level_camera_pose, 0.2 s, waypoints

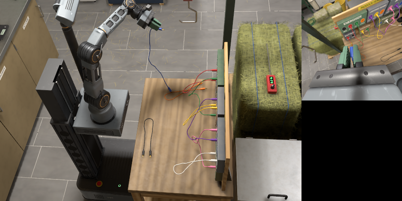R -96 1296 1491, 78 52 -34, -39 -1 -92, 12. Base. Camera 1812, -8 79 60, 99 10 0
R476824623578552466461499408012 B500500500

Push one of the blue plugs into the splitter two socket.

R477817622579552467461500408000
